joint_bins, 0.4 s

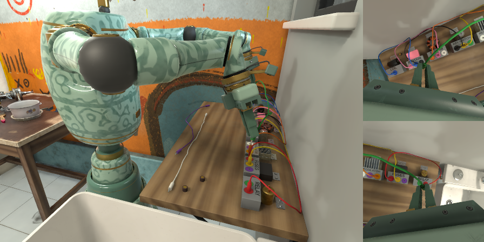R joints 96 54 -89 105 98 -103 71, 547 -311 191, 36 -19 -91, 17 -95 26, 9. L joints 100 31 -97 73 107 -81 19, 648 187 189, 35 -8 -93, -71 -67 -20, 9. Torso joints 352. Base. Camera 415 -810 433, -9 91 -40, 100 10 0

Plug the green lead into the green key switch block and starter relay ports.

106 145 140 138 54 184 184 0 113 118 135 139 71 200 195 0 127 128 128 128
